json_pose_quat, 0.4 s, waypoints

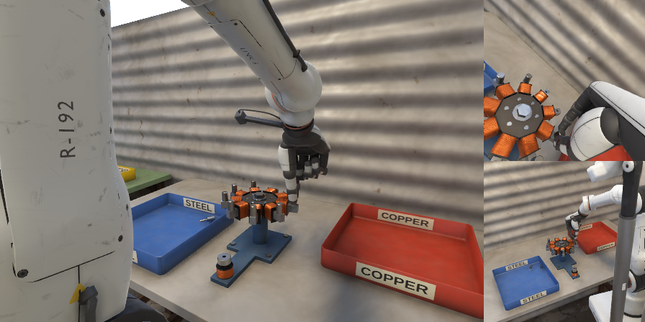R 594 133 163, -1 -1 -100, 94 34 -1, 0, tips 21 50 177, 22 81 178, 9 62 97, -14 57 86, -30 57 77. Base. Camera 33 -207 414, 71 66 -24, 67 -74 -3
{"arm": {"position": [0.594, 0.133, 0.163], "rotation": [0.000, 0.573, 0.820, -0.005], "gripper": 0.000, "thumb": [0.021, 0.050, 0.177], "index": [0.022, 0.081, 0.178], "middle": [0.009, 0.062, 0.097], "ring": [-0.014, 0.057, 0.086], "little": [-0.030, 0.057, 0.077]}, "base": [0.000, 0.000, 0.000]}

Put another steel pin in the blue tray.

{"arm": {"position": [0.593, 0.136, 0.204], "rotation": [0.001, 0.573, 0.820, -0.004], "thumb": [0.023, 0.072, 0.170], "index": [0.026, 0.061, 0.171], "middle": [0.009, 0.062, 0.092], "ring": [-0.015, 0.058, 0.081], "little": [-0.030, 0.059, 0.073]}, "base": [0.000, -0.001, -0.001]}
